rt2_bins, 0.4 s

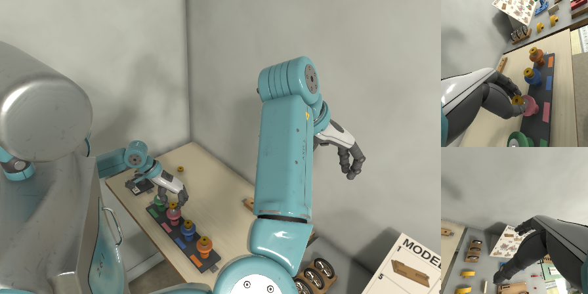R 552 -30 1295, 0 0 -100, 100 0 0, 96, tips 15 -12 123, 21 106 124, 4 106 125. L 284 320 901, 0 0 -100, -96 28 0, 20, tips 15 -28 125, 24 -62 126, 6 -64 125. Base. Camera 261 -416 1670, 19 79 -59, 98 -22 3

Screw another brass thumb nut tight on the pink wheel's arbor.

0 128 128 128 128 128 128 0 128 128 128 128 128 128 128 128 128 128 127 127 128 128 128 242 128 128 128 128 128 128 128 128 128 128 128 128
